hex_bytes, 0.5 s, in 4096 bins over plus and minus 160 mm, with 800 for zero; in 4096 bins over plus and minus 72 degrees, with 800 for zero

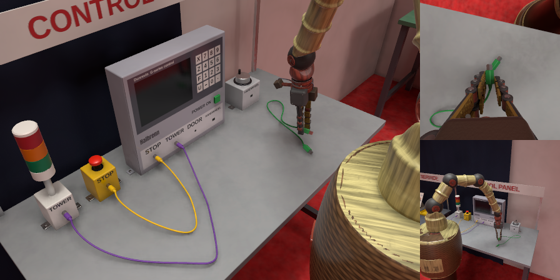R 304 793 1041, 14 99 3, -46 9 -88, 19. Base. Camera 1735, -1 63 78, 100 2 0

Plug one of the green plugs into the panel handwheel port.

6398826D68ED821507FFF800800800
